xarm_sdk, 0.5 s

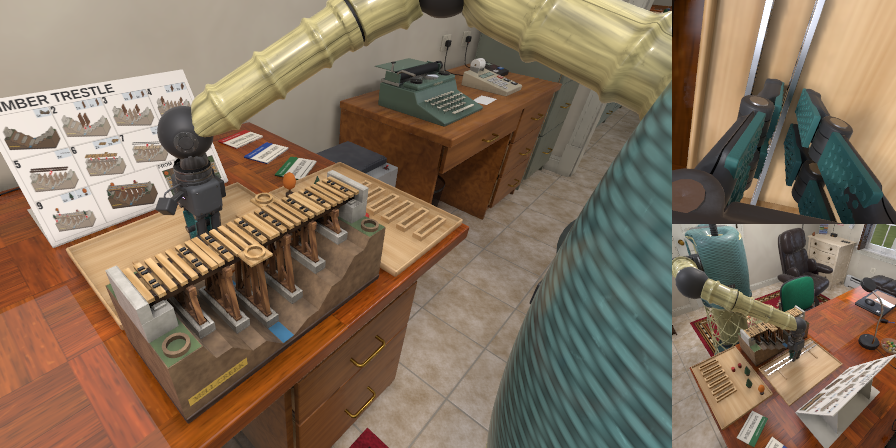R 740 170 39, 0 0 -100, 98 18 0, 14. Base. Camera 111 330 525, 64 -50 -58, -59 -81 4
arm.set_servo_cartesian([740.4, 170.4, 38.8, 179.7, 0.0, 100.3])
arm.set_gripper_position(106)
base.move(0.0, 0.0, 0.0)

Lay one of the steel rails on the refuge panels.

arm.set_servo_cartesian([740.4, 169.6, 33.4, 179.9, 0.1, 100.3])
base.move(0.1, 0.0, 0.0)
